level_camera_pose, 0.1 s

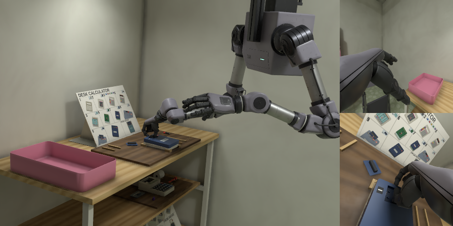R -65 603 2120, -3 100 6, -76 -6 65, 0, tips 15 37 108, 22 55 110, 5 45 63, -12 43 56, -28 40 51. L 114 308 1469, -73 59 34, 66 52 54, 96, tips 15 12 123, 26 -105 124, 5 -106 125, -16 -106 122, -40 -102 103. Base. Camera 1433, 1 21 98, 100 -7 0
R484651780497600506424494565000t500500500i500500500m500500500r500500500l500500500 L528577617427559534566552554096t500500500i500500500m500500500r500500500l500500500 B500500500

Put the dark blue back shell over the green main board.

R483652780497600505424494565000t505525482i498475478
